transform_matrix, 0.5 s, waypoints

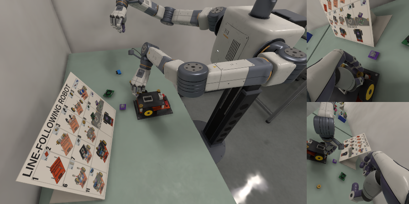R 588 -319 289, 12 32 -94, 35 87 34, 27, tips 17 18 106, 16 76 107, 6 44 74, -10 40 66, -22 39 59. L 556 -44 88, 0 0 -100, -67 -74 0, 11, tips 14 -33 124, 24 -57 125, 6 -60 125, -10 -43 56, -22 -41 51. Base. Camera 646 549 657, -20 -65 -73, -97 25 4
right matrix: -0.929 0.348 0.125 0.588 0.370 0.873 0.318 -0.319 0.002 0.341 -0.940 0.289; gripper: 0.027; thumb: 0.017 0.018 0.106; index: 0.016 0.076 0.107; middle: 0.006 0.044 0.074; ring: -0.010 0.040 0.066; little: -0.022 0.039 0.059
left matrix: 0.741 -0.672 0.000 0.556 -0.672 -0.741 0.001 -0.044 -0.001 -0.001 -1.000 0.088; gripper: 0.011; thumb: 0.014 -0.033 0.124; index: 0.024 -0.057 0.125; middle: 0.006 -0.060 0.125; ring: -0.010 -0.043 0.056; little: -0.022 -0.041 0.051
base: 0.000 0.000 0.000

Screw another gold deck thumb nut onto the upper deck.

right matrix: -0.929 0.349 0.123 0.588 0.370 0.874 0.314 -0.320 0.002 0.337 -0.941 0.287; gripper: 0.028; ring: -0.010 0.040 0.065; little: -0.021 0.039 0.059
left matrix: -0.324 -0.946 -0.001 0.555 -0.946 0.324 -0.003 -0.043 0.003 0.000 -1.000 0.087; gripper: 0.000; thumb: 0.017 -0.048 0.119; index: 0.022 -0.050 0.122; middle: 0.006 -0.054 0.122; little: -0.021 -0.041 0.052
